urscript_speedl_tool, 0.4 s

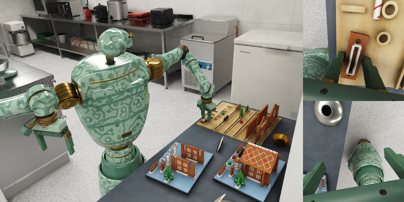R -394 548 724, 0 100 0, -96 0 29, 110. L 268 852 1326, 0 100 0, 62 1 -78, 36. Base. Camera 871, -4 47 88, 100 9 0

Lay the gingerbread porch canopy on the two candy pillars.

speedl(in_tool([0.000, 0.000, 0.000, 0.00, 0.00, 0.00]), a=5) # right
rq_move(0) # right
speedl(in_tool([0.001, 0.001, 0.001, 0.00, 0.00, 0.00]), a=5) # left
rq_move(182) # left
set_base([0.000, 0.000, 0.000])
